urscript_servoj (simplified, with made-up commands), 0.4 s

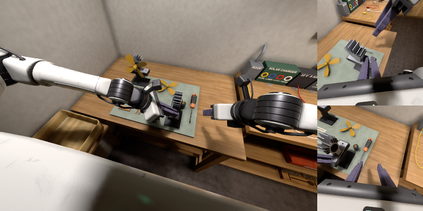R joints 83 50 -94 132 -130 76 73, 455 -138 148, 52 13 -84, 24 -97 0, 56. L joints 86 49 -107 128 -129 35 35, 421 23 134, 35 -61 -71, -87 -50 0, 8. Torso joints 390. Base. Head 15 53. Camera 141 19 550, 58 16 -80, 26 -97 0
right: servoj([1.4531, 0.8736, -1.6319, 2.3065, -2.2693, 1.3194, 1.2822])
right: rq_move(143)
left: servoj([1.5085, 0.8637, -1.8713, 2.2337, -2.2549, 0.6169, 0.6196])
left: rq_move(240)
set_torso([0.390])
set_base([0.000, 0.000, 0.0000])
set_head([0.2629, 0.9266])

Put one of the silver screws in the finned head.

left: servoj([1.5056, 0.8632, -1.8715, 2.2325, -2.2580, 0.6162, 0.6201])
left: rq_move(220)
set_base([0.000, 0.000, 0.0001])
